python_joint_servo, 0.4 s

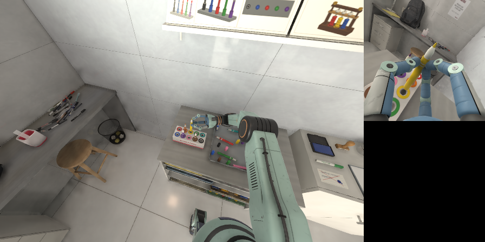R joints -7 75 59 76 99 -51, 502 310 164, -40 91 -1, 91 40 -1, 8, tips 0 -17 146, 7 7 142, -5 7 142. Torso joints 302. Base. Camera 42 233 787, 58 19 -79, 31 -95 0
arm.servo_j([-0.125, 1.312, 1.038, 1.325, 1.734, -0.894])
arm.gripper.move(0.008)
arm.move_thumb(0.000, -0.017, 0.146)
arm.move_index(0.007, 0.007, 0.142)
arm.move_middle(-0.005, 0.007, 0.142)
torso.move(0.302)
base.move(0.000, 0.000, 0.000)

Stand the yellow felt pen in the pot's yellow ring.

arm.servo_j([-0.124, 1.390, 0.964, 1.322, 1.731, -0.897])
arm.gripper.move(0.000)
arm.move_thumb(0.000, -0.001, 0.138)
arm.move_index(-0.004, -0.003, 0.134)
arm.move_middle(0.006, -0.004, 0.134)
